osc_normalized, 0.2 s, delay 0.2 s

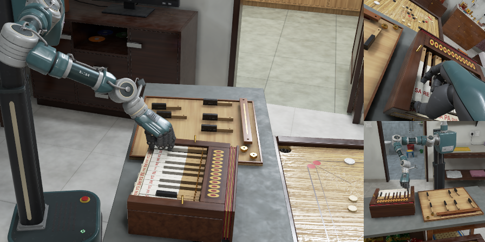R 429 -514 113, 6 7 -100, 91 -42 2, 23, tips 14 21 125, 21 74 126, 6 43 74, -10 40 66, -21 39 60. Base. Camera 310 -1855 960, 12 86 -49, 99 -12 2

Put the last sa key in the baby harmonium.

[0.000, 0.000, 0.000, 0.000, 0.000, 0.000, 0.82, 0.000, 0.000, 0.000, 0.000, 0.000, 0.000, 0.000, 0.000, 0.000, 0.000, 0.000, 0.000, 0.000, 0.000, 0.000, 0.000, 0.000, 0.000]
